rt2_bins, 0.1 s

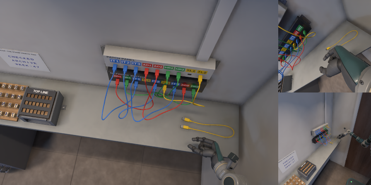R 557 -291 1007, 27 91 -32, 79 -40 -47, 14, tips 15 26 124, 15 67 126, 6 43 74, -10 40 66, -21 39 60. Base. Camera 308 -107 2076, 38 6 -93, 15 -99 0

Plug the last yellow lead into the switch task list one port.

0 130 126 119 120 121 137 217 128 128 128 128 128 128 128 128 128 128 128 128 128 128 128 128 128 128
